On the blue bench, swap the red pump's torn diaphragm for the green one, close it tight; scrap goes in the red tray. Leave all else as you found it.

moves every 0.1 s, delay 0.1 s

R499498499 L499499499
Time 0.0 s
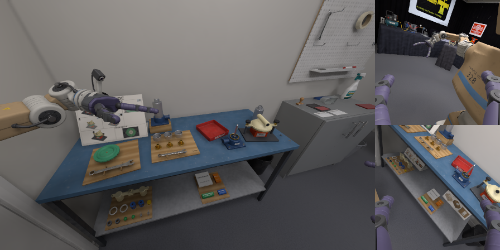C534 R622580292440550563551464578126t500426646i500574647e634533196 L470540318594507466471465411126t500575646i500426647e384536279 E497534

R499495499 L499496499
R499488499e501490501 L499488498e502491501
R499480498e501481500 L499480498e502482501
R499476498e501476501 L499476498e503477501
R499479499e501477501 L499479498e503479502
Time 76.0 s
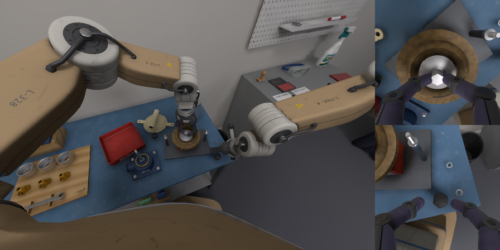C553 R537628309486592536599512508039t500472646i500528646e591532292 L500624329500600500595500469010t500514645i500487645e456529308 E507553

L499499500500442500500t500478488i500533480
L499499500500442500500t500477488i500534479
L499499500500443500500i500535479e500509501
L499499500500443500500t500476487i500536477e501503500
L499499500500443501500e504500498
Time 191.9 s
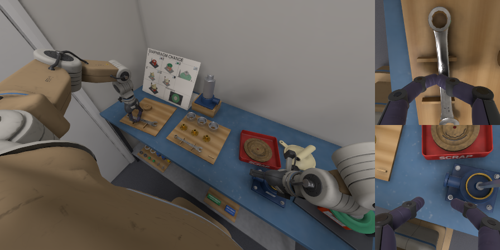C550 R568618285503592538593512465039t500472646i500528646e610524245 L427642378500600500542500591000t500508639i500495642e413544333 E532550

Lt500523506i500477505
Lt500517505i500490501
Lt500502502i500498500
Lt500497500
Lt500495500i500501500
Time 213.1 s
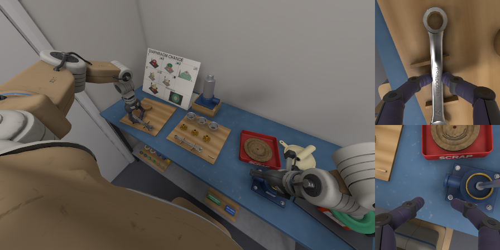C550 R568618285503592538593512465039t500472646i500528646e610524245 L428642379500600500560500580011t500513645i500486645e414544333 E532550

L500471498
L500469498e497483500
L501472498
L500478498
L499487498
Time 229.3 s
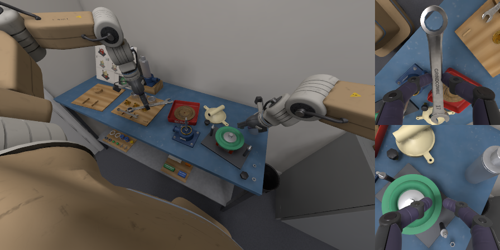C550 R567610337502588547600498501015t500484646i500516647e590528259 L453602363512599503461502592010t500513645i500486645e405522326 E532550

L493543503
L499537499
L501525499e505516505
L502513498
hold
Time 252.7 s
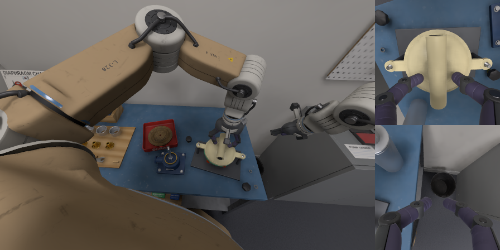C550 R600612328513590542599488496018t500483646i500517647e604526250 L537613319501600499404501528041t500529646i500471646e486522322 E532550

R468513463490509506500t500496500i500504500 L470493520500479500500
R468514463489509506500t500495500i500505500 L459504529500476500500t500502500i500498500
R467515462489509506500t500496500i500504500 L452510533500475501500e459506523
R467514462489510506500t500495500i500505500 L453511533500475501500
R468514461489510506500t500496500i500504500 L454511533500474501500i500499500
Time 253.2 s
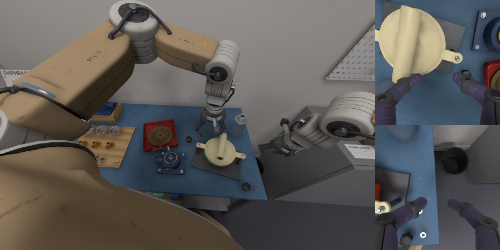C550 R585620310508596526598497482032t500475646i500523647e604528250 L522611330501600500400501493045t500531646i500470646e471522331 E532550

R469514462489509505500t500495500i500505500 L456514530500474501500t500501500i500499500
R470513463489509505500i500504500 L467525522500475501500i500499500
R471512465489509504500t500496500i500505500 L480535513500476501500
R477510471491508503500 L492533505500481500500
R483508478493505502500 L498524500501487500500
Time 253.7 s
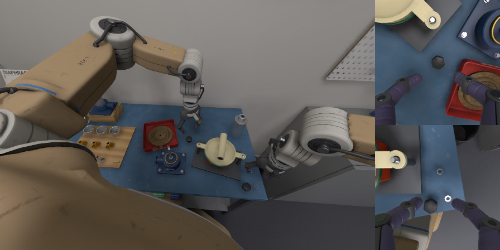C550 R569627291502600507594500466045t500469646i500530647e601533253 L504623344500600499413500450047t500532646i500469646e456530338 E532550

R490504487496503502500 L500512498
L500503498501498500500
hold
hold
hold
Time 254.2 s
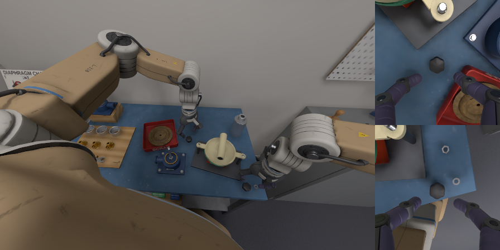C550 R564630285500600500592500461049t500467646i500532647e600536254 L503630344500600500420500440047t500532646i500469646e456535338 E532550

hold
L501498498
hold
R501499498 L501498498
hold
hold
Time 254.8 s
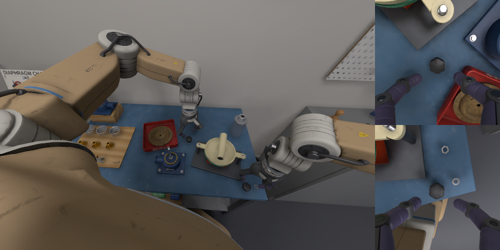C550 R564630285500600500592500461049t500467646i500532647e600536254 L503630344500600500420500440047t500532646i500469646e456535338 E532550

hold
R499509499500501500500 L500509499e505505499
R498519499500502500500t500501500i500499500 L499519500500501500500i500501500e507509499
R498523499501502500500t500506499i500491498 L499523500t500495499i500509498
R499522498t500504500i500496500 L500522499t500496500i500503500
R500519498t500511497i500484496 L501518499t500489498i500516496
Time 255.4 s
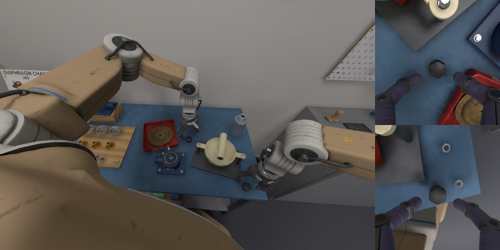C550 R564636285500600500591500459044t500469646i500530646e599540255 L503636344500600500420500440043t500531645i500471646e458538338 E532550

R500516498t500500501i500501500 L500516499t500501501i500500501
R500509499t500498501i500504501 L499509499t500502501i500496501
R500503499500500500500t500496501i500507502 Lt500504501i500492502
Ri500503501 Li500496501
Rt500505500i500496500 Lt500496500i500504500
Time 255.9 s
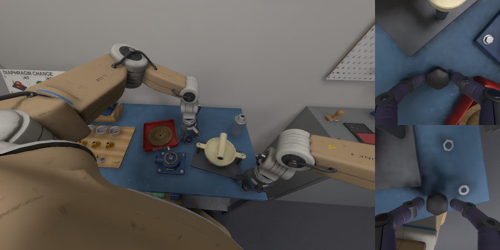C550 R564643285500600500591500459039t500472646i500527646e598545255 L503643344500600500420500441038t500528646i500473646e459543337 E532550

Rt500505500 Lt500490500i500505500
Rt500505500i500495500 Lt500496500i500505500
Rt500505500i500495500 Lt500496500i500505500
Rt500501500i500499500 Lt500493498i500512497
Rt500515495i500478492 Lt500476490i500533484
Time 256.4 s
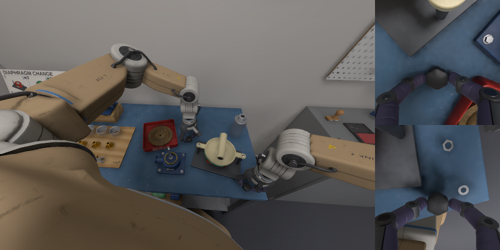C550 R564643285500600500591500459030t500477646i500524647e598545255 L503643344500600500420500440030t500523646i500476647e459543337 E532550

R500499498t500529485i500458477 Lt500464479i500549467
Rt500538477i500449464 Lt500463478i500550465
Rt500536479i500451466 Li500551466
Rt500535480i500450466 Lt500464479i500552464
Ri500449465 Lt500463478i500552463
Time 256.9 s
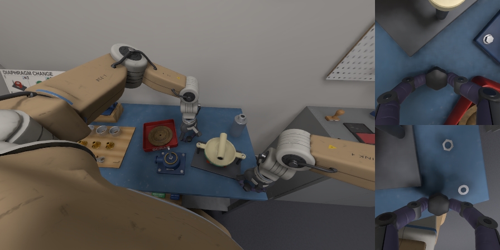C550 R564643285500600500591500459026t500480645i500522646e598545255 L503643344500600500420500440025t500520645i500478646e459543337 E532550

Rt500535480
hold
R500497499 L500496498
R500490499500498500500 L500487498
R500480499500495500500 L500475499500499500500
R499468499500488500500 L500461498500497500500
R500460501500483500500 L502451496500496500500
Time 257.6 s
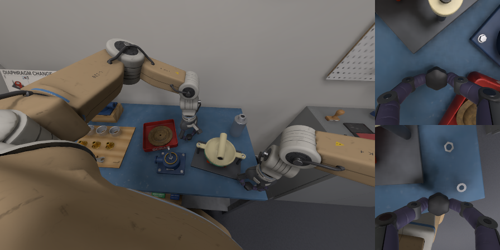C550 R564638285500600500593500463026t500480645i500522646e598542255 L503637344500600500420500440025t500520645i500478646e457540338 E532550

R499457509500477500500 L507449487500495500500e501469498
R499460520500474500500 L514454476500494500500e512466494
R498469532500474500500 L520469465500495501500e522476492
R497478540500476500500 L522483461499496501500e525488492
R496486541500479500500 L519493466499496501500
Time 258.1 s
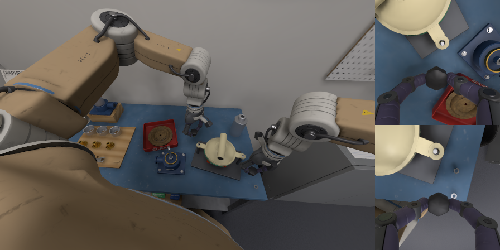C550 R563619297500600500600500508026t500480645i500522646e591526258 L511616332500600500426501432025t500520645i500478646e462525336 E532550

R497487538500481500500 L514495475
R498490528501486499500 L507497486
R498492520501490499500
R499496510501494500500
R499498503501498500500 L500498499
